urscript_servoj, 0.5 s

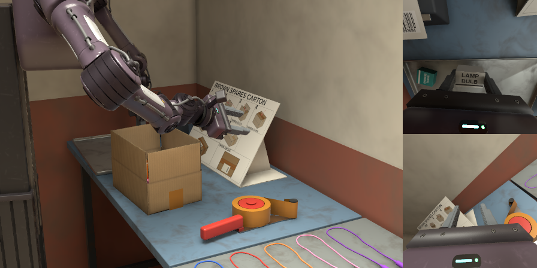R joints 35 60 -86 116 30 -25 -85, 521 -114 1098, 86 39 -33, 11 -77 -63, 50. L joints 65 81 -123 80 -32 4 101, 287 553 880, 1 0 -100, 14 -99 1, 60. Torso joints 940. Base. Camera 162 -1506 1511, 17 94 -30, 98 -18 -1
servoj([0.6075, 1.0437, -1.4925, 2.0189, 0.5252, -0.4356, -1.4909]) # right
rq_move(139) # right
servoj([1.1325, 1.4056, -2.1397, 1.4019, -0.5571, 0.0744, 1.7660]) # left
rq_move(115) # left
set_torso([0.940])
set_base([0.000, 0.000, 0.0000])

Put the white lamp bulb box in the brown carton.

servoj([0.6085, 1.0430, -1.4917, 2.0167, 0.5221, -0.4358, -1.4883]) # right
servoj([1.2834, 1.6351, -1.9787, 1.7671, -0.8768, -0.1049, 1.0804]) # left
rq_move(134) # left
set_base([0.000, 0.000, -0.0003])
